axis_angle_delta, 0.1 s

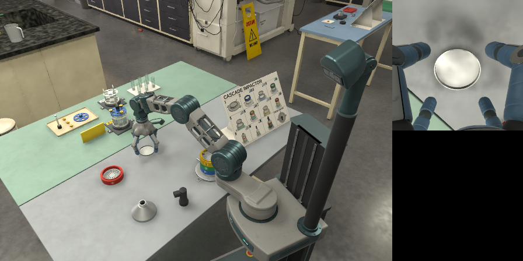R 350 -596 41, 0 0 -100, 86 51 0, 109, tips 0 -64 157, 65 0 158, 0 64 157, -64 0 157. Base. Camera 605 634 1063, -32 -73 -61, -91 42 -2

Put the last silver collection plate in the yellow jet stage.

position: 0.0 -0.1 -1.3; gripper: 8.8; thumb: 0.0 1.2 0.0; index: -1.2 0.0 0.0; middle: 0.0 -1.2 0.0; ring: 1.2 0.0 0.0
base: 0.0 0.0 0.0
